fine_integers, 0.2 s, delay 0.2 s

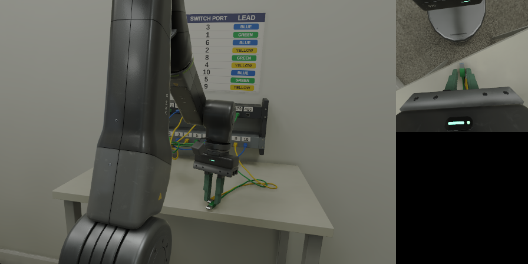R 394 23 829, -12 0 -99, 1 100 0, 20. Base. Camera -145 -244 1144, 84 50 -22, 51 -86 3
39362,2306,82915,-214,-30203,24,2041,0,0,0

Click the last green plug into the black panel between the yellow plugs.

39253,2299,82051,-213,-30204,25,2041,23,3,3
